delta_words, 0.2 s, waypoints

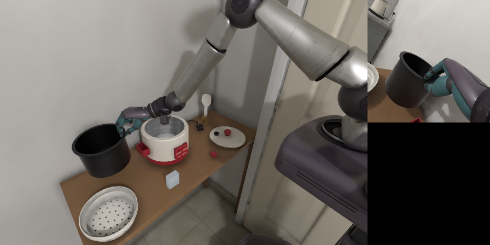R -235 398 567, -53 85 -5, -84 -53 -9, 0, tips 13 41 123, 24 51 125, 6 54 126, -10 43 56, -22 42 50. Camera 1401, -1 53 85, 100 1 0

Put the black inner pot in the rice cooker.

R right 30 up 64 near 7 cw 10t510540474i494479488m498475483r500500500l501500501
